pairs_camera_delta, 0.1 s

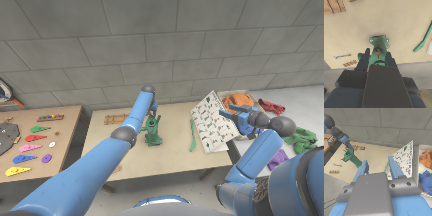R 323 8 657, -45 -26 85, 85 -41 33, 60. L -77 44 911, 0 63 78, 98 15 -11, 46. Base. Camera 1024, 0 -63 -78

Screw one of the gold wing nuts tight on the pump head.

R: position x=+0 y=+0 z=+0 grip=-1 | L: position x=+0 y=-1 z=+0 rotation rx=+0.0 ry=-6.9 rz=-8.5 grip=-5 | base forward=+0 left=+0 turn_left=+0.0
